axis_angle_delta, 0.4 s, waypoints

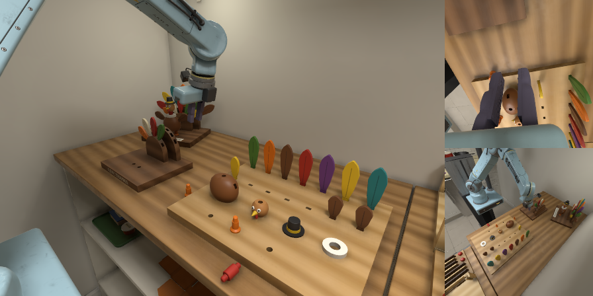R 589 202 192, 0 24 -97, 100 0 -1, 19. Base. Camera 144 -291 363, 69 62 -38, 66 -75 -1

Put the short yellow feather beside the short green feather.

position: 3.1 -10.7 -5.0; rotation: -1.00 0.00 0.03 13.1
base: 0.0 0.0 0.0
